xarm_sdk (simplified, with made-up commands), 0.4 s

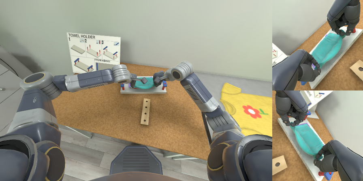R 524 -141 903, 0 0 -100, 91 42 0, 0, tips 16 47 123, 16 63 125, 7 45 63, -10 43 56, -22 42 51. L 511 21 902, 0 0 -100, -96 28 0, 0, tips 14 -49 122, 15 -64 125, 7 -45 62, -10 -43 56, -22 -42 50. Base. Head 0 52. Camera 109 0 1373, 62 0 -79, 0 -100 0
right.set_servo_cartesian([523.6, -140.5, 903.0, 180.0, 0.2, 115.0])
right.set_gripper_position(0)
right.move_thumb(15.9, 46.6, 122.7)
right.move_index(15.7, 63.4, 124.6)
right.move_middle(6.8, 44.6, 63.0)
right.move_ring(-10.0, 43.2, 55.8)
right.move_little(-21.8, 41.7, 51.0)
left.set_servo_cartesian([511.2, 21.1, 901.7, -180.0, 0.0, -106.1])
left.set_gripper_position(0)
left.move_thumb(14.5, -48.7, 121.8)
left.move_index(15.5, -64.3, 124.7)
left.move_middle(6.7, -45.1, 62.4)
left.move_ring(-10.1, -43.3, 55.7)
left.move_little(-21.9, -42.0, 50.5)
base.move(0.0, 0.0, 0.0)
head.move(0.1, 51.6)

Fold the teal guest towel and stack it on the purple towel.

right.set_servo_cartesian([534.4, -139.9, 904.4, 180.0, 0.2, 115.0])
right.move_thumb(16.2, 50.9, 121.2)
right.move_index(16.1, 57.9, 122.8)
right.move_ring(-10.1, 42.8, 55.6)
right.move_little(-21.4, 41.6, 51.2)
left.set_servo_cartesian([522.1, 21.9, 904.4, -180.0, -0.1, -106.1])
left.move_thumb(15.7, -51.3, 120.7)
left.move_index(15.9, -59.1, 123.8)
left.move_middle(6.7, -44.9, 63.1)
left.move_ring(-10.2, -42.9, 55.8)
left.move_little(-21.4, -41.7, 50.7)
base.move(0.1, 0.1, 0.0)
